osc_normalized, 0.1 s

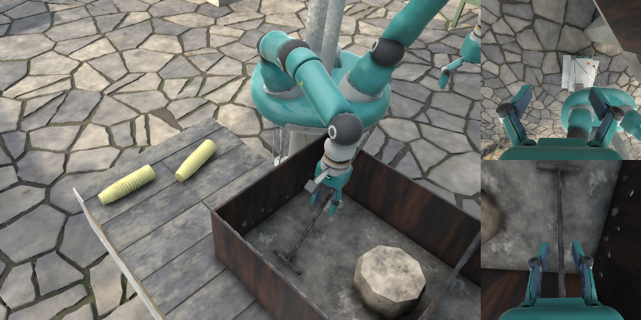R 649 -47 108, 8 -6 -99, -60 -80 0, 40. L 420 290 321, 0 0 -100, 0 -100 0, 96. Camera 1269 -205 864, -71 -6 -70, -8 100 -1

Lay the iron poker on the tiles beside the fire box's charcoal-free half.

[-0.001, -0.001, -0.006, -0.001, 0.007, -0.006, 1.00, 0.000, 0.000, 0.000, 0.000, 0.000, 0.000, -1.00]
